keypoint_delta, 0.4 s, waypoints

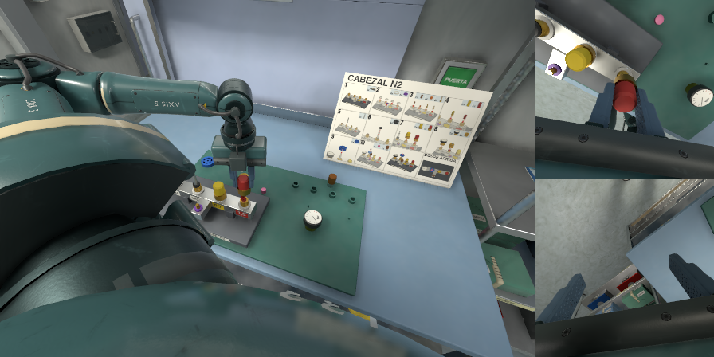R 386 232 -14, 0 100 0, -68 0 73, 110. L -59 402 380, -1 100 0, 100 1 -3, 27. Base. Head 47 46. Camera 562, 0 72 70, 100 0 0

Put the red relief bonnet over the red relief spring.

R500500500 L497515495488501502511501496 B500500500
